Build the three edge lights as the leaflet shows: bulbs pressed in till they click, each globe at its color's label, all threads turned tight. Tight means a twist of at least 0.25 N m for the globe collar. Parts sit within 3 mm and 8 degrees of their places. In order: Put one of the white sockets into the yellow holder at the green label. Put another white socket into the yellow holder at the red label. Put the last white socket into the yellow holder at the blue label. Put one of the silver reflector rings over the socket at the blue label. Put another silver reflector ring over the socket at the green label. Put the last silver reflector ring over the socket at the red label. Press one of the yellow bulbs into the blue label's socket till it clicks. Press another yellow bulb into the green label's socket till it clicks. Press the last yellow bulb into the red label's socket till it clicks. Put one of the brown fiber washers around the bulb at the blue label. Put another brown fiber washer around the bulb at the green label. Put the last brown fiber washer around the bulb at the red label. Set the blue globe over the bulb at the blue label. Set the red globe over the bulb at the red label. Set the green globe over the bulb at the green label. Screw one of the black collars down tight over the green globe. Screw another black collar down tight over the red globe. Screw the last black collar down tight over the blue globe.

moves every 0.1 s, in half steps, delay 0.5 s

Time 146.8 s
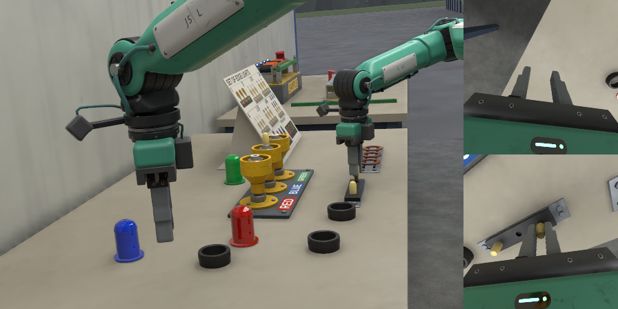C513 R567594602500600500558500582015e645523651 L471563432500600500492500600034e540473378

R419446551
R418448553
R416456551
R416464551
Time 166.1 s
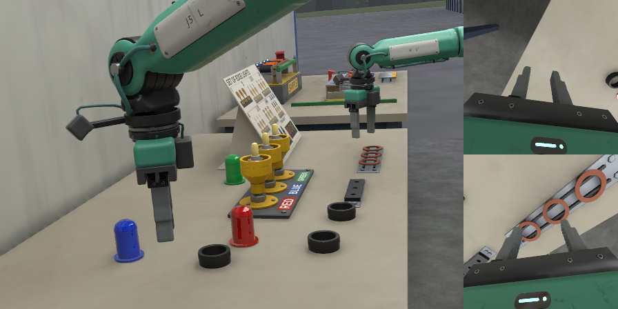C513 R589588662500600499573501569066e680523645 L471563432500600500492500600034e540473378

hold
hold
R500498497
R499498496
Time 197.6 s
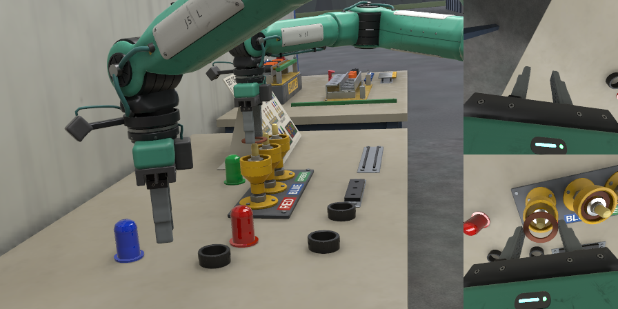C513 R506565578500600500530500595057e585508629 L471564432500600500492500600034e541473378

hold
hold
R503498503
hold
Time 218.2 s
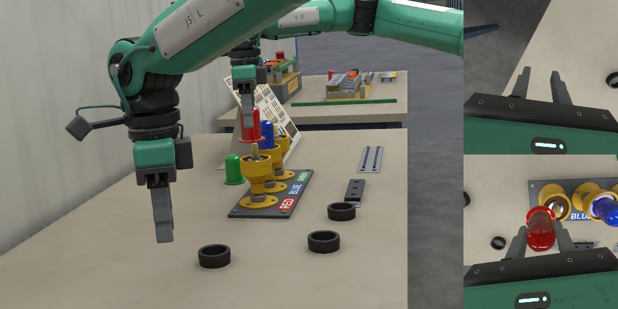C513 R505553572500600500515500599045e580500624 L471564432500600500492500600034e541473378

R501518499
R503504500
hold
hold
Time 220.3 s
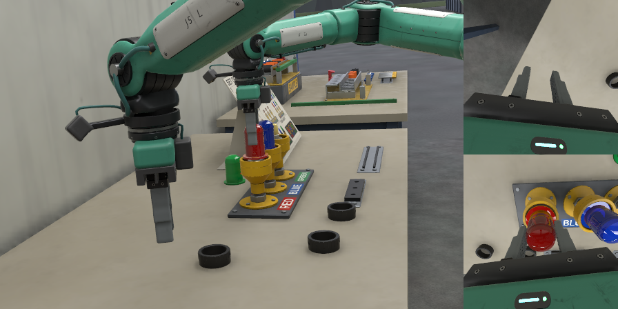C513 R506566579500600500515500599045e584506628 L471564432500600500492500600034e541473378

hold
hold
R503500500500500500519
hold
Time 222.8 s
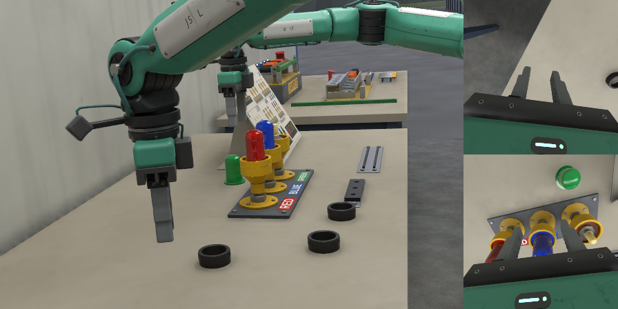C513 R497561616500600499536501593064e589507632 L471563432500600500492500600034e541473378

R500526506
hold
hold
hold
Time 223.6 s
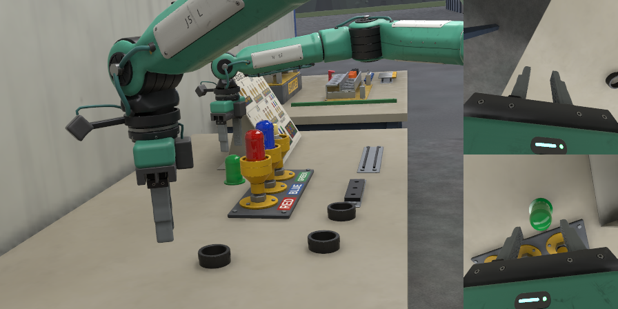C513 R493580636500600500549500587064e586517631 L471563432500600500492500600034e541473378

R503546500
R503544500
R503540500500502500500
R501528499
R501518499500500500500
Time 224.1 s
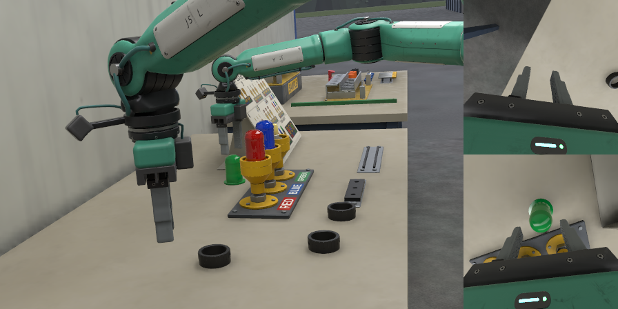C513 R493584636499600500549500587064e586519631 L471563432500600500492500600034e541473378

R501508499
R503502500
hold
hold
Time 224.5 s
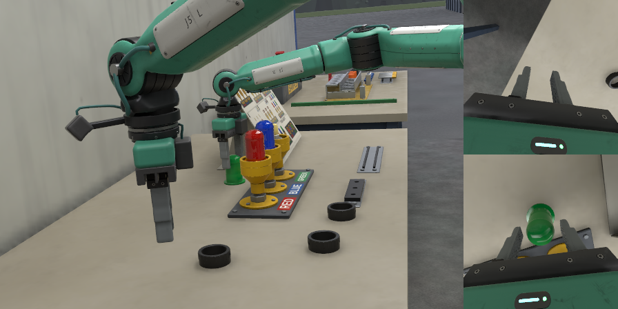C513 R493593636500600500549500587064e585522631 L471563432500600500492500600034e541473378

R503498500500500500477
hold
hold
hold
R501484499
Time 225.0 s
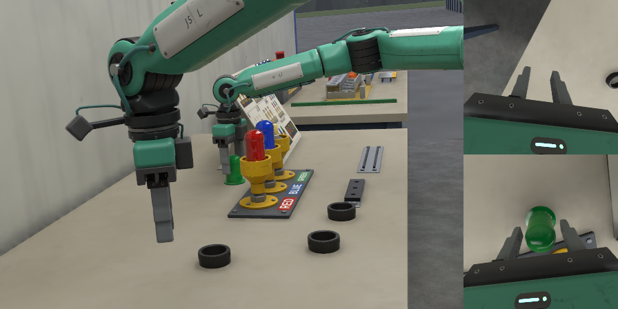C513 R493596636500600500549500587064e584524630 L471563432500600500492500600034e541473378

R503460497
R504432499
R506412500
R507398499e501452499
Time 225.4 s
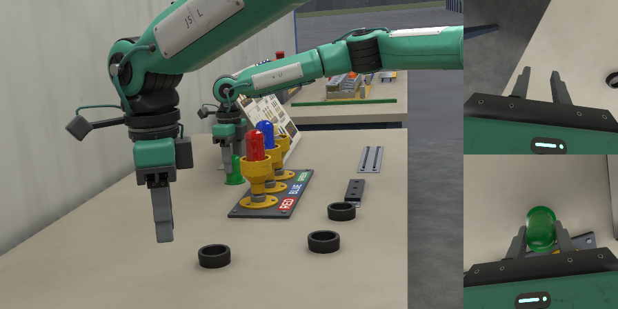C513 R493596636500600500549500587044e584524630 L471563432500600500492500600034e541473378

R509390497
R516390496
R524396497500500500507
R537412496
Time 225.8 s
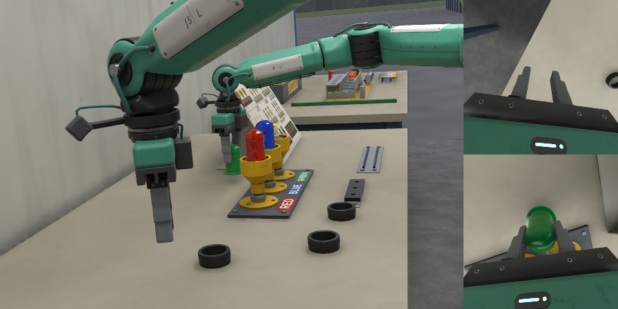C513 R493586636500600500549500587044e585521631 L471563432500600500492500600034e541473378

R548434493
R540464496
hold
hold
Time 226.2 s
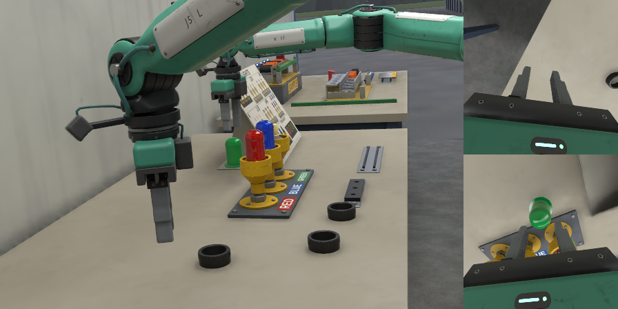C513 R496562636499600500549500587041e589508633 L471564432500600500492500600034e541473378

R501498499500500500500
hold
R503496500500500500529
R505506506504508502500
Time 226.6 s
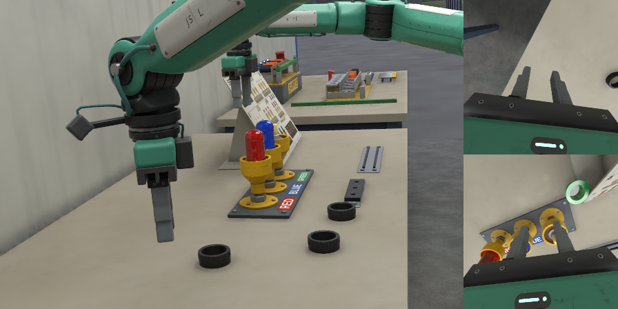C513 R503553635499600500549500587041e596505636 L471563432500600500492500600034e541473378

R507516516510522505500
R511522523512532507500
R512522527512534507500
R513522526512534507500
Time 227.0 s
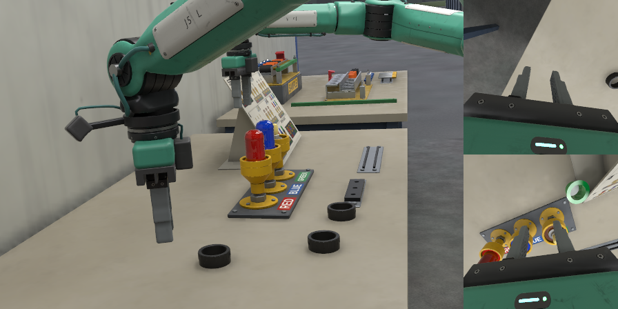C513 R502553635499600500549500587041e596505636 L471563432500600500492500600034e540473378

R512524524514534509500
R512524524515534508500
R511524523514534506500
R511524523512534507500
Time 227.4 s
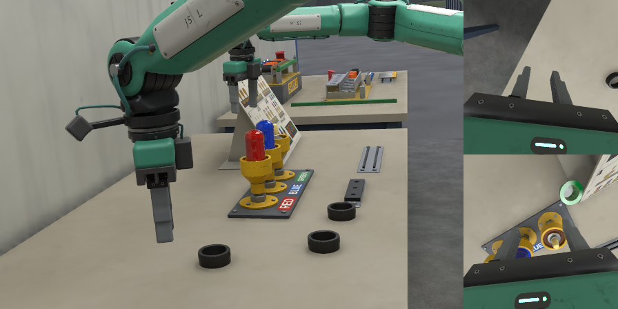C513 R504557639496600508565496576070e599506638 L471563432500600500492500600034e540473378

R511526523514534509500
R511526520515534508500
R511526517514534506500
R511528517514534506500
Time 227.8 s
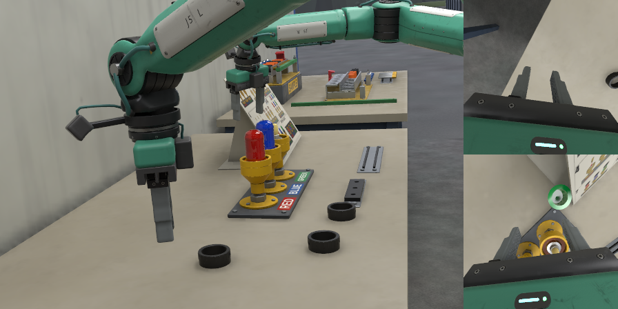C513 R506562644495598518580493559070e602507640 L471563432500600500492500600034e540473378

R509528519512534507500
R509526519514534509500e486502494
R512526519515534508500e486504494
R514526517515534508500e486508494
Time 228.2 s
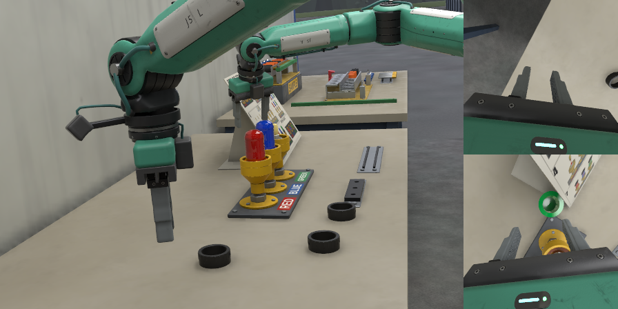C513 R508568649496595531594493534070e603509640 L471563432500600500492500600034e540473378

R514528517514534506500
R508520514510524505500
R505508506506512503500
R503500500
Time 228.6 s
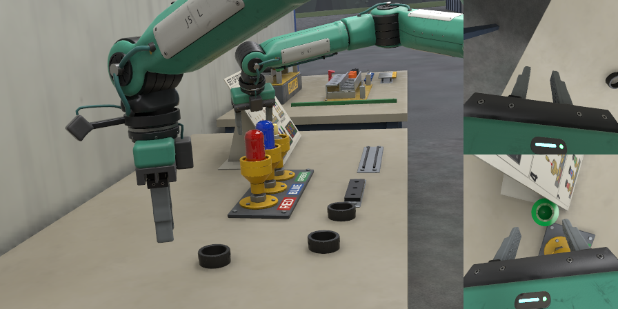C513 R510574653500591541600497509070e601510640 L471563432500600500492500600034e540473378

hold
hold
hold
R503512506
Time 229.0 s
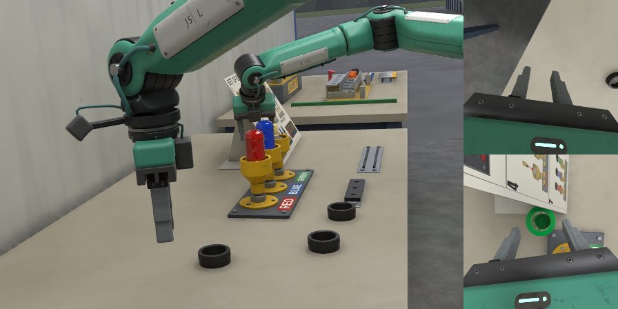C513 R511579656504588547600500492070e600511639 L471564432500600500492500600034e540473378

R502524511499500499500
R502534514
R502532514
R504528513
R501518510
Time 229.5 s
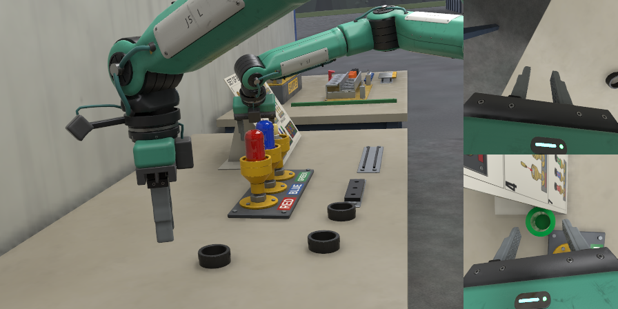C513 R511579656504588547600500491070e600511639 L471563432500600500492500600034e540473378

hold
hold
hold
hold
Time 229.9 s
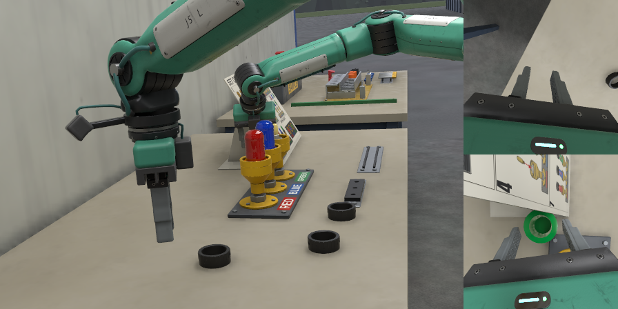C513 R511585658505588547600499491070e599514639 L471563432500600500492500600034e540473378

hold
R503498500499500501483
hold
hold
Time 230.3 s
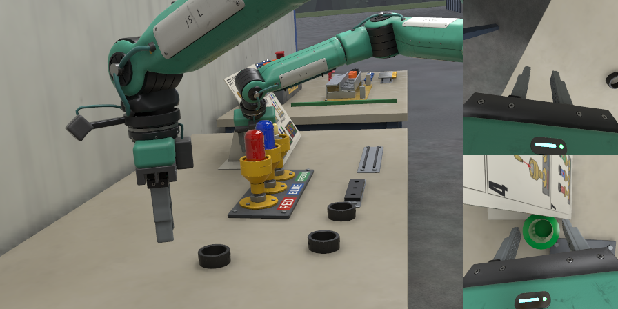C513 R511588660505588547600499491070e599516639 L471563432500600500492500600034e540473378

hold
R499496496
R493494490
R485488484
R479480481
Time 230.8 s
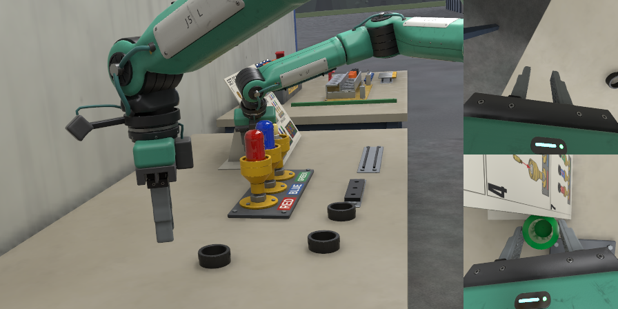C513 R511588660504589546600500491058e599516639 L471563432500600500492500600034e540473378

R482464481496500501500
R486446483487500501500
R498428486476500503500
R510412490467500503500
R527410497462500503500
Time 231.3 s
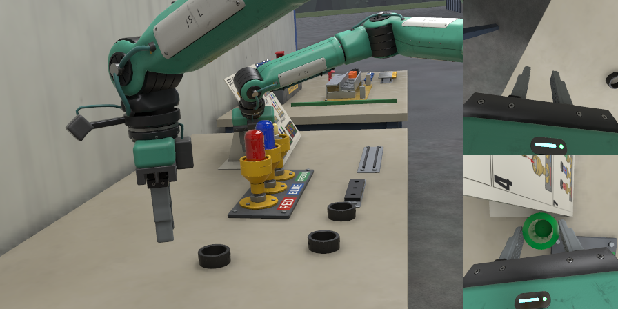C513 R509587658504589546600500491058e596515638 L471563432500600500492500600034e540473378

R542414499459500503500
R562432502459500503500
R579454505462500503500
R592476507462500503500e581510531
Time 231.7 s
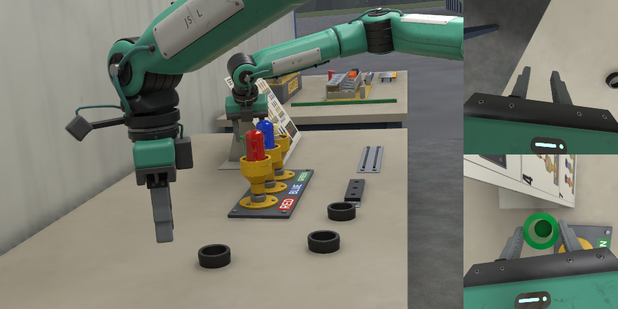C513 R506577655503592538600500491058e597512638 L471564432500600500492500600034e541473378

R597486507460500502500e585512527
R600492507460500502500
R600498507460500502500
R596508506460500502500
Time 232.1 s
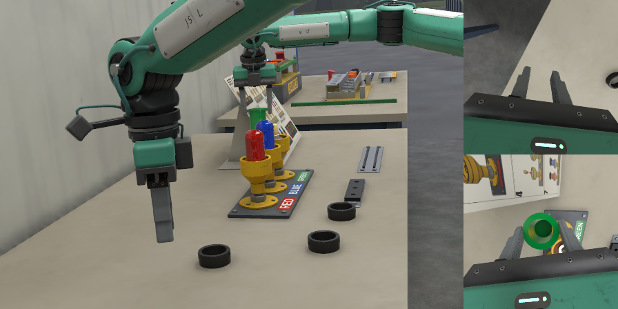C513 R516559654500600507600500491058e612509644 L471563432500600500492500600034e541473378

R588520506462500503500
R578540504462500503500
R561560501462500503500
R542576499460500502500
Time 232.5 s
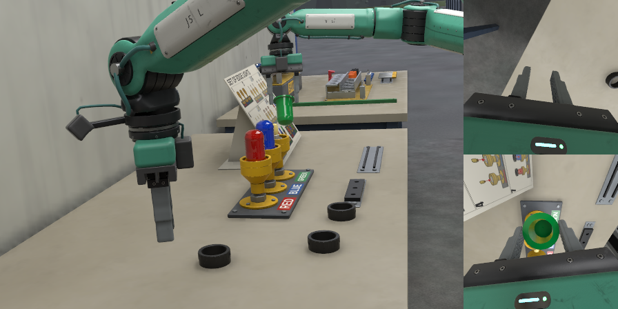C513 R536557656498598479600500491058e631513649 L471563432500600500492500600034e540473378

R528586495460500502500
R519588494462500503500
R512588492462500503500e466528496
R509580492466500502500
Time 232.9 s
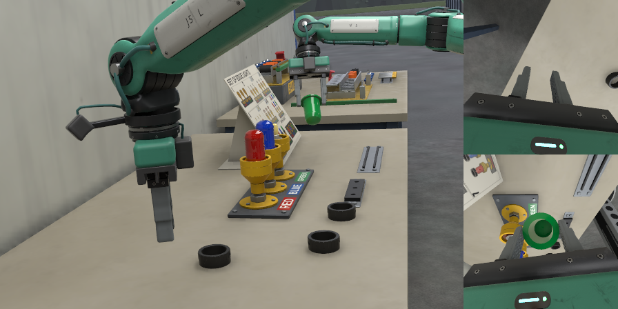C513 R552561657496590456600501491058e642518651 L471563432500600500492500600034e540473378

R504566493472500502500
R503544494480500502500
R502520496
hold
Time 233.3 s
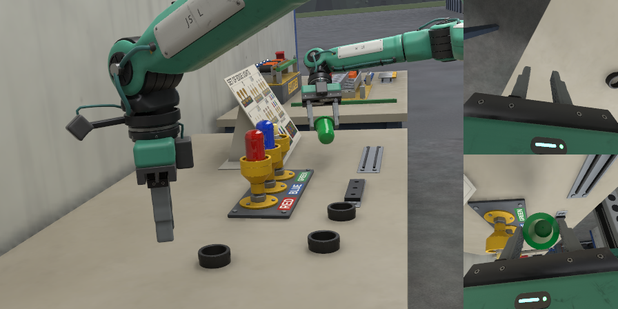C513 R558579656494573432600500491058e643524651 L471563432500600500492500600034e540473378

hold
hold
hold
hold
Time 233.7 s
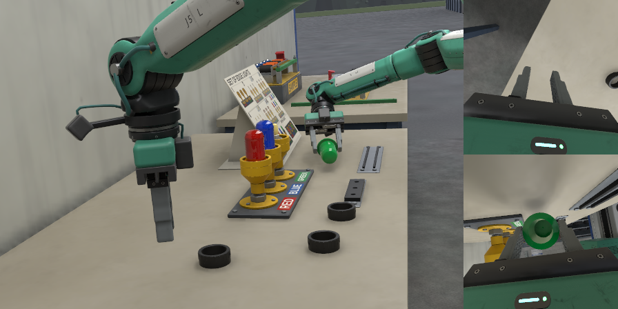C513 R559594655493556418600500491058e635531650 L471563432500600500492500600034e540473378

R500496497
hold
R502496496
hold
hold
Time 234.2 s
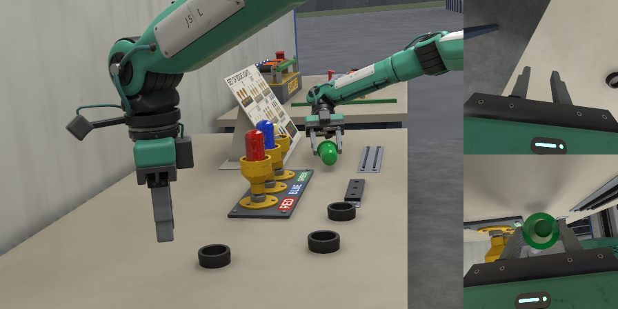C513 R559594655493557418600500491058e635531650 L471563432500600500492500600034e540473378

hold
R501502499
R501506499
R500510497
R500510497
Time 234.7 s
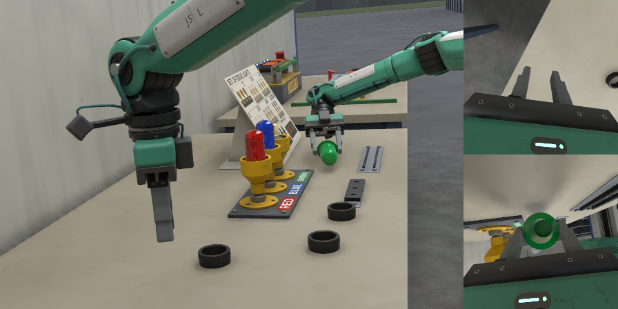C513 R559594655493557418600500491058e635531650 L471563432500600500492500600034e540473378

R501508499
R503506500
R503506497
R503504497
hold
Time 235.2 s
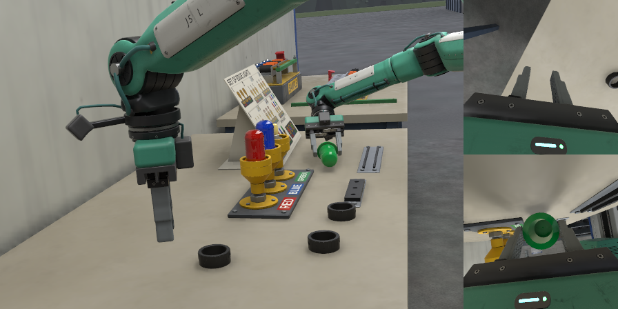C513 R559596655493557418600500492058e634532650 L471563432500600500492500600034e540473378

R501498499
hold
hold
R501498499500502500510
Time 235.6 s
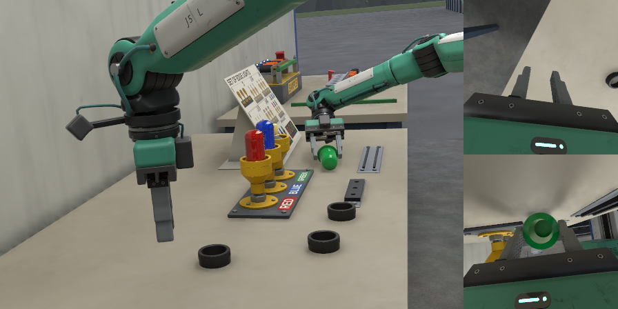C513 R559597655493557418600500491058e634532650 L471563432500600500492500600034e540473378

hold
R501498499500500500500
hold
R500484497
R501462499
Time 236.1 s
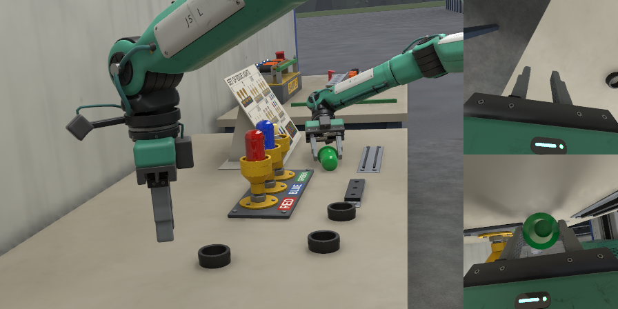C513 R559598655493557418600500491067e634533650 L471563432500600500492500600034e540473378

R503448500508500500500
R503452500518500499500
R501466499530500497500
R500476500535500497500
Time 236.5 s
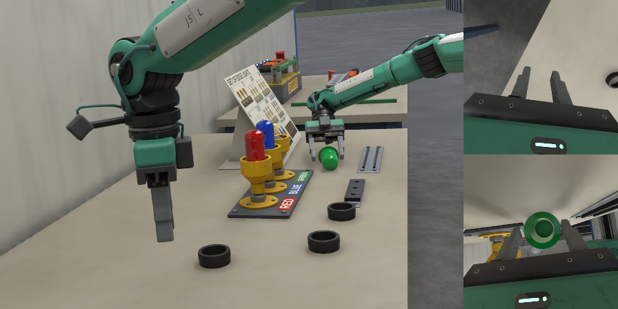C513 R559597655493556418600500491068e634532650 L471563432500600500492500600034e540473378

R501482501538500497500
R501482499540500498500
R503482497541500497500
R502484496540500496500
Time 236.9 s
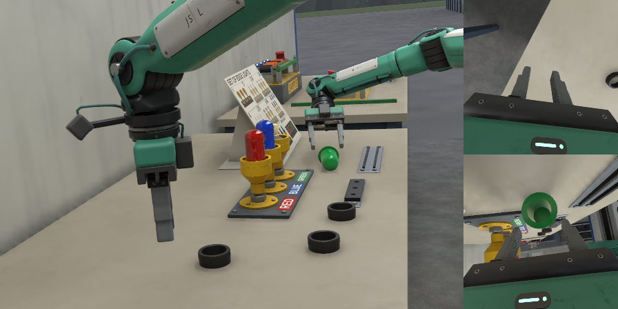C513 R559588655493566425600500491068e640527651 L471563432500600500492500600034e540473378

R500486494538500497500
R500488492538500497500
R502488490538500497500
R500486489538500497500
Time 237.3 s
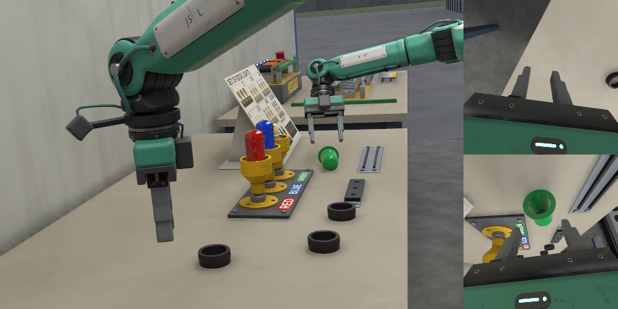C513 R559586656495583444600500491068e646524651 L471563432500600500492500600034e540473378

R502488490540500496500
R502488490541500497500
R500488489538500497500e493490498
R500486489538500497500e489490500
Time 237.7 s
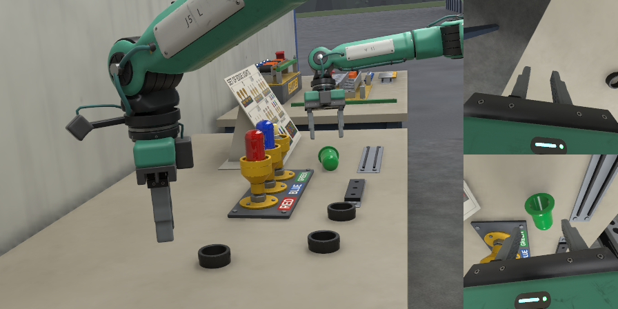C513 R559583655497595469600500491068e651522651 L471563432500600500492500600034e540473378

R500486489538500497500e483488499
R500488489540500496500e480496502
R500486489538500497500e476498501
R502490487540500496500e470494500
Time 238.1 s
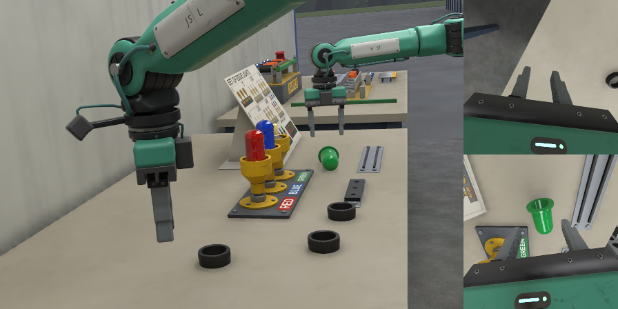C513 R559581653500600498600500491068e652521651 L471563432500600500492500600034e540473378

R500494489540500496500
R500500489538498497500
R502508493538500497500
R501512499538500497500
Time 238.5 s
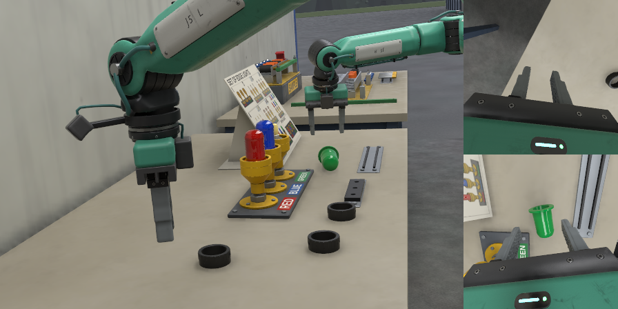C513 R559578650503596529600500491068e649519651 L471563432500600500492500600034e540473378

R501516501535500497500
R501522501526500498500
R504520502516500499500
R503512500
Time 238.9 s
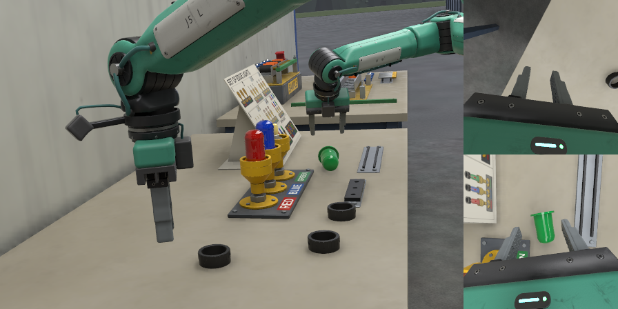C513 R559579649505584555600500491068e642519651 L471563432500600500492500600034e540473378

R503502500
hold
hold
hold
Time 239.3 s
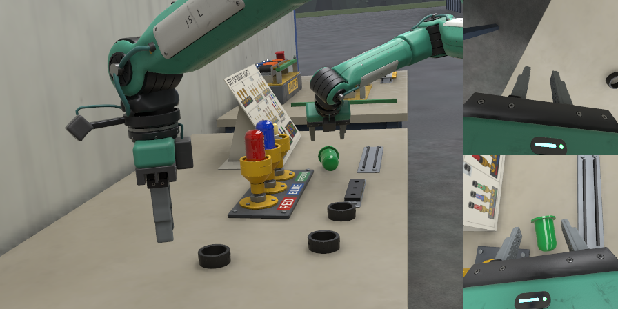C513 R559583649506571570600500491068e636520650 L471563432500600500492500600034e540473378

hold
R503498500
hold
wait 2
R504516496500498500497
